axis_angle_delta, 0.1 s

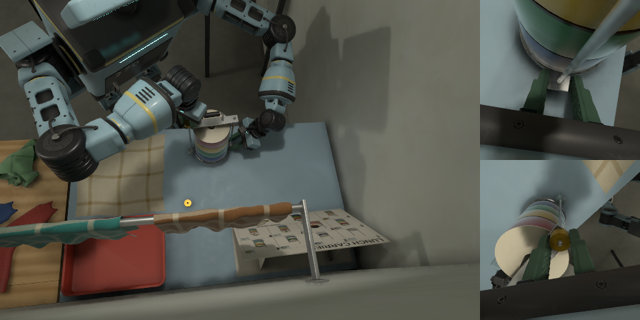R 378 -23 237, 0 0 -100, -95 -32 0, 25. L 462 108 20, -36 -54 -77, -84 55 0, 28. Base. Camera 762 -284 1106, -20 32 -93, 69 72 10

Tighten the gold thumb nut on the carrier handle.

right position: 0.0 0.1 0.0; rotation: 0.18 0.01 0.98 0.2; gripper: 1.2
left position: 0.0 0.0 0.0; rotation: 0.94 -0.33 -0.06 0.1; gripper: 0.1
base: 0.0 0.0 0.0
